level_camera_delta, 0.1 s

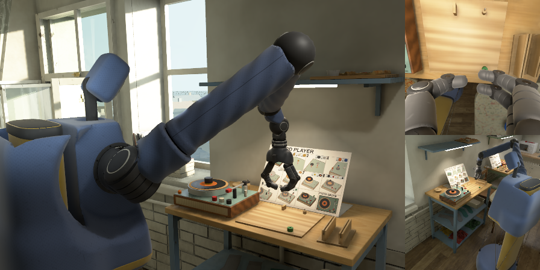R 301 458 1447, 1 100 0, 79 -1 -61, 19, tips 0 -21 159, 15 20 160, -15 20 160. Base. Camera 623, 0 15 99, 100 3 0

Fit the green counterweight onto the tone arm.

R522533457500500501501t500500500i500500500m500500499 B500500500
